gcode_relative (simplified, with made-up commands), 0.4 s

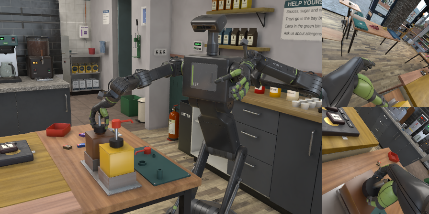R 656 -200 188, 0 0 -100, 14 -99 0, 48, tips 15 15 124, 24 78 125, 6 77 125, -10 42 56, -22 42 51. L 457 312 413, 73 -51 -45, -48 -86 21, 96, tips 15 12 123, 21 -106 124, 4 -106 125, -13 -107 122, -28 -104 102. Base. Camera 1510 837 613, -76 -61 -24, -63 78 2

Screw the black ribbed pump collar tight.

T1 G91 G1 X0.4 Y0.1 Z0.4 A-0.2 B-0.2 C11.2 S54.7
T1 M100 (thumb) -4.2 -32.9 6.5
T1 M100 (index) 2.3 18.9 2.5
T1 M100 (middle) 0.2 16.8 3.6
T2 G91 G1 X0.3 Y0.2 Z-0.2
